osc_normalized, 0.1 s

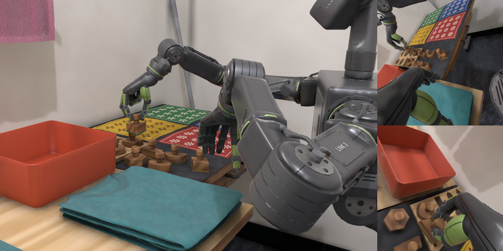R 615 -135 890, -1 1 -100, 96 27 -1, 16, tips 16 31 125, 24 61 125, 5 63 125, -10 43 56, -22 42 51. L 298 151 892, 0 0 -100, -50 87 0, 96, tips 15 12 123, 21 -106 124, 4 -106 125, -13 -107 122, -28 -104 102. Base. Camera 193 991 1201, 21 -94 -27, -97 -23 2

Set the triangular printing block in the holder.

[0.082, -0.058, -0.004, 0.002, 0.000, -0.041, 0.97, 0.000, 0.007, -0.006, -0.003, -0.011, -0.009, -0.001, -0.006, -0.006, 0.000, 0.000, 0.000, 0.000, 0.000, 0.000, 0.000, 0.000, 0.000, 0.000, 0.000, 0.000, -1.00, 0.000, 0.000, 0.000, 0.000, 0.000, 0.000, 0.000, 0.000, 0.000, 0.000, 0.000, 0.000, 0.000, 0.000, 0.000, 0.000, 0.000, 0.000]
